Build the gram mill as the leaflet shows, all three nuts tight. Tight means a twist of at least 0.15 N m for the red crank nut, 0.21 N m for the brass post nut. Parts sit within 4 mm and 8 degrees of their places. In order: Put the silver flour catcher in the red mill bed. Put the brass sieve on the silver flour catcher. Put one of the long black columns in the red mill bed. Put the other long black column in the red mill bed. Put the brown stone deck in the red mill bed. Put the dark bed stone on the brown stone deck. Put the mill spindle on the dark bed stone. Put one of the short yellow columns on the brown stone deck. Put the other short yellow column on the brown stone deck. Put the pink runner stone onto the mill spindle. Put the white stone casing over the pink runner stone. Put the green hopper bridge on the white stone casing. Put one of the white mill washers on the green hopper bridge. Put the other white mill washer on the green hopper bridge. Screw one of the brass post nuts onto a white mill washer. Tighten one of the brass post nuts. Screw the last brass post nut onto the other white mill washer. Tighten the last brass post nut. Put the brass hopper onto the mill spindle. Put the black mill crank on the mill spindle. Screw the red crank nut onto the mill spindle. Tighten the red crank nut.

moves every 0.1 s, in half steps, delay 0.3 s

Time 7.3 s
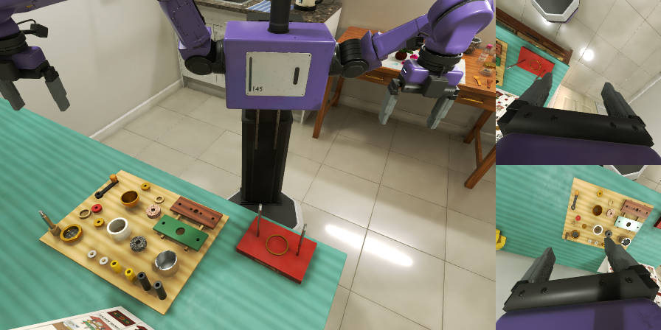C543 R376585392500600500600500500094e443527443 L586586384500600499598500481094e635548452

L555556563502540500500e559600541
L555556563502540498500e553602545
L557556561500538498500
L555556561500538498500
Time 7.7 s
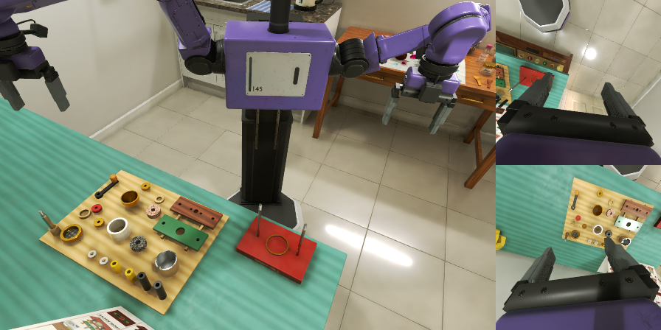C543 R376586393500600500600500500094e443527443 L594595393500600500593500462094e645560459

L555556561500538500500
L555556561502538500500
L555556561502540500500
L555556561502540498500e509608566
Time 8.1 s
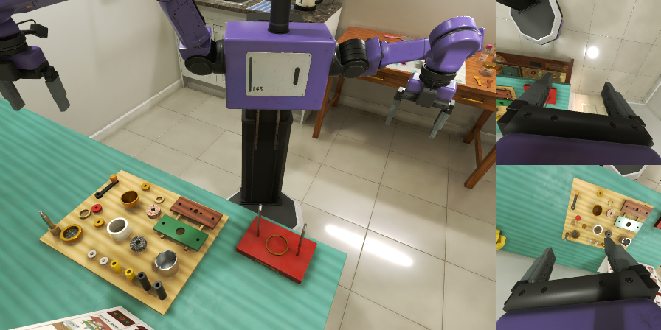C543 R376586392500600500600500500094e443527443 L601602401500600499585500447094e650572464

L555556561502540498500e500596568
L555558563502538498500e494586582
L557556563502536498500e488574588
L553550557502534498500e484560582
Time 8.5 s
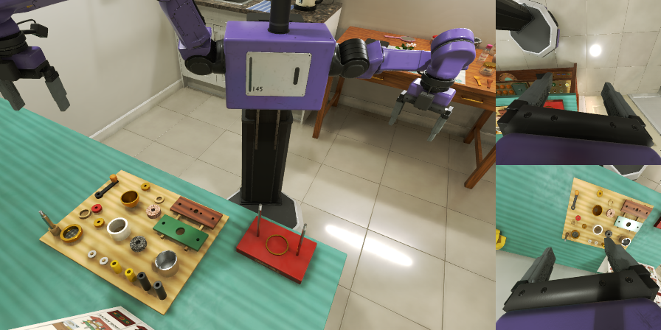C543 R376585392500600500600500500094e443527443 L610611411499600499570500429094e653593476

L547544549502530498500e484546576
L533530533
L518518520
hold
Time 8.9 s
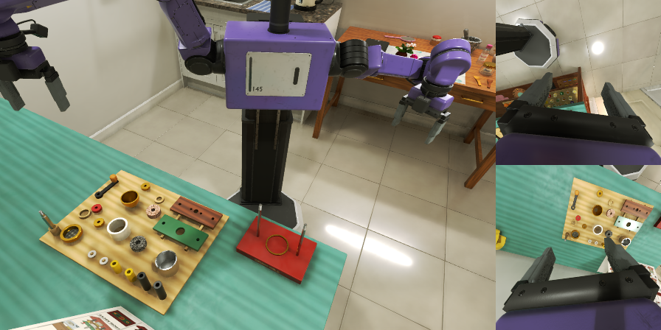C543 R376586393500600500600500500094e443527443 L617619418499600499557500418094e652602485

L502502504500502500500
hold
hold
hold
